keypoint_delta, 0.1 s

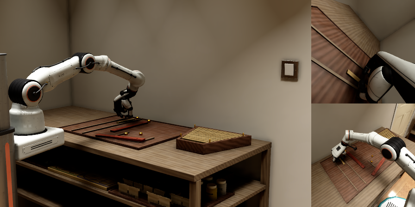R -189 563 2623, 12 98 14, -72 -1 69, 9, tips 24 43 154, 25 86 156, 9 62 104, -14 57 92, -30 56 83. Base. Camera 1414, 0 18 98, 100 0 0

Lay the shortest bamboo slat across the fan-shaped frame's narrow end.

R501500499498500501504501495t500501501i500501501m500500502r500500502l500499502
